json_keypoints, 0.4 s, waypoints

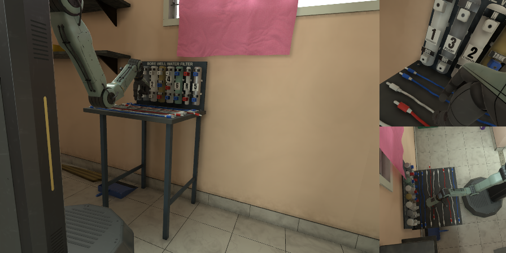R 725 44 790, 14 25 -96, 99 -11 11, 11, tips 19 35 148, 21 77 150, 8 53 90, -13 48 79. Base. Camera -565 -648 887, 95 23 -20, 24 -97 5
{"arm": {"points": [708.8, 13.5, 904.6, 709.7, 45.6, 787.9, 740.5, 42.1, 791.4], "thumb": [19.5, 34.6, 148.5], "index": [20.7, 77.5, 150.0], "middle": [8.3, 52.5, 89.5], "ring": [-13.1, 48.5, 79.3]}, "base": [0.0, 0.0, 0.000]}

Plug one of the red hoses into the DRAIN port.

{"arm": {"points": [674.8, -108.0, 904.9, 675.6, -113.1, 783.9, 706.7, -116.8, 788.4], "thumb": [19.6, 34.6, 148.5], "index": [20.6, 78.2, 150.0], "middle": [8.3, 52.4, 89.6], "ring": [-13.1, 48.5, 79.4]}}
